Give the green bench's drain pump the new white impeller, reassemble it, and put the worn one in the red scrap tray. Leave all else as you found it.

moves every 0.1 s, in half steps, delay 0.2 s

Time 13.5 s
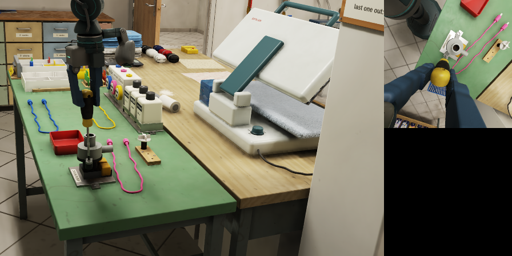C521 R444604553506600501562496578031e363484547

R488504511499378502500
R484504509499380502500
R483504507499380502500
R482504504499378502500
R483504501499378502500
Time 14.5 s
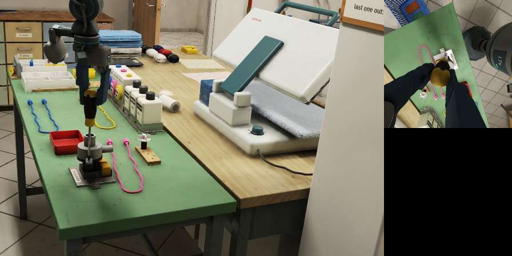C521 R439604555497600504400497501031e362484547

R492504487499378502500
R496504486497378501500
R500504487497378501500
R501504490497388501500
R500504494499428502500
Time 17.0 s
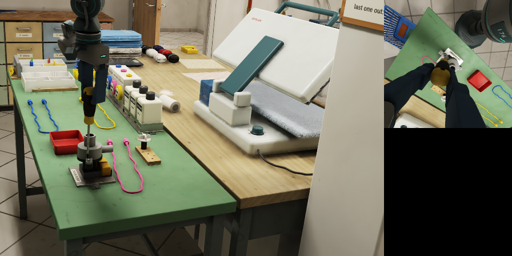C521 R441602555500600505441496580031e362484547

R509496492501620498500
R506496489501620498500
R504498489501620498500
R502498488500620500500
R498498487500620500500
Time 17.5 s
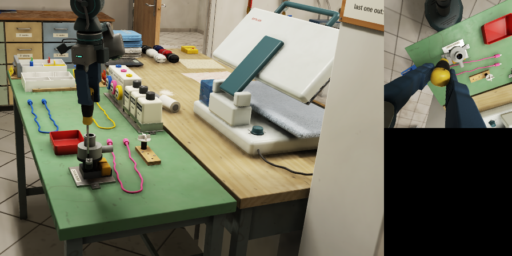C521 R444602553505600502546496589031e361484546

R496496488500620500500
R491496489500620500500
R489498490500620500500
R488500492498612499500
R491506495498570499500
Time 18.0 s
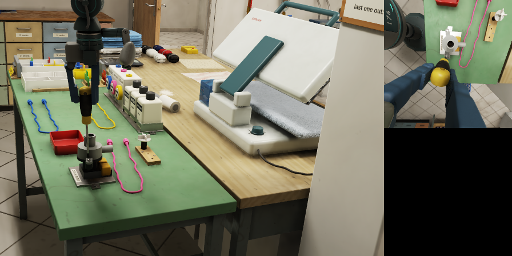C521 R443602550504600497600496498031e362484546

R496512501500518500500
R503508505500456500500
R504502508499406502500
R505502510499382502500
R502502511499378502500
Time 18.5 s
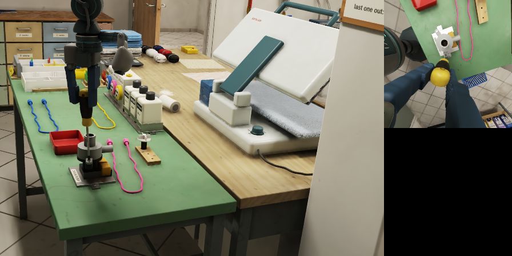C521 R444604550504600496600496501031e363484547

R499502515499378502500
R496502513499378502500
R491502514499378502500
R490502511499378502500
R488502511499378502500
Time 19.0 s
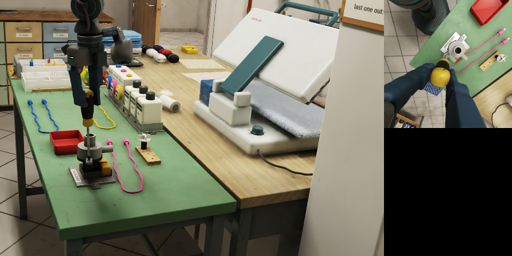C521 R444604554506600502543496590031e362484547

R487502508499378504500
R483502507499378502500
R482502504499378502500
R481502500497378501500
R484502499497378503500
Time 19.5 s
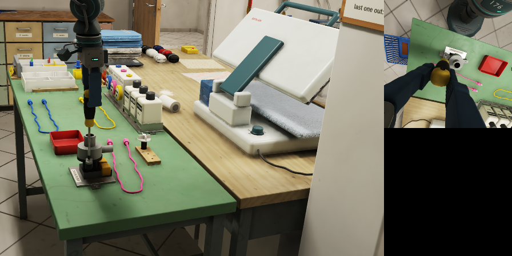C521 R441604556502600505438497579031e362484547

R485502495497378503500
R486502491499378502500
R487502487499378502500
R489502488497378501500
R492502487497378501500
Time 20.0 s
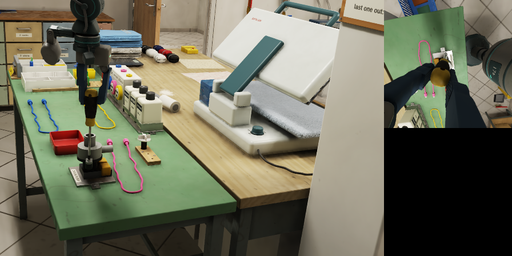C521 R438604554496600503402497479031e363484546

R496502486497378501500
R498502487497378501500
R500502487497386501500
R500502494498426499500
R497502497
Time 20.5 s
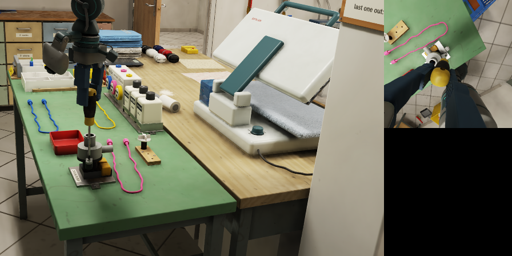C521 R438604551496600498473497404031e363484547

hold
R496502499499498502500
R498502499
hold
R496500501
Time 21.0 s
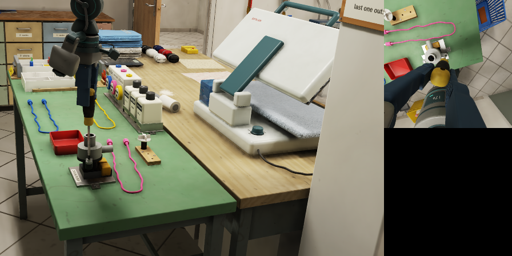C521 R439604550496600497486497401031e363484547

R496494501
R496486501500508500500
R494486504500550500500
R492490510500594500500
R496496513500616500500
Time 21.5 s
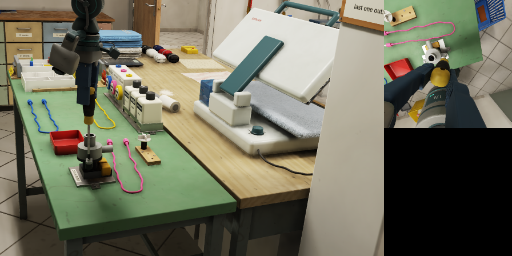C521 R438602551496600497471496404031e362484547

R497498514502620501500
R500498513502620501500
R502496513503620499500
R506496513501620498500
R508498509500620500500
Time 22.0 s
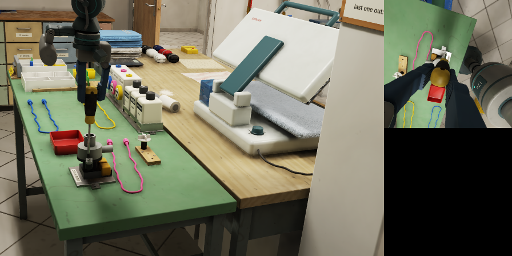C521 R438602554495600503402496482031e362484547

R508498507502620501500
R509498503503620499500
R510496501501620498500
R511496499500620500500
R510496495500620500500
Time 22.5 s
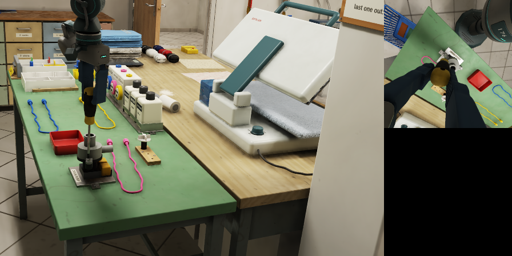C521 R442602555501600506441496580031e362484546

R509498492500620500500
R506498489501620498500
R504498489501620498500
R500496487500620500500
R498496489500620500500
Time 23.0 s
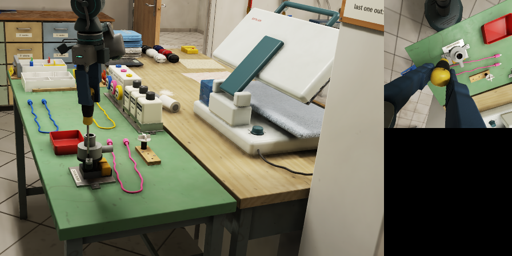C521 R444602553505600502546496589031e362484546

R496498488498620499500
R491498489498620499500
R489498490500620500500
R488498492500612500500
R491506495500570500500
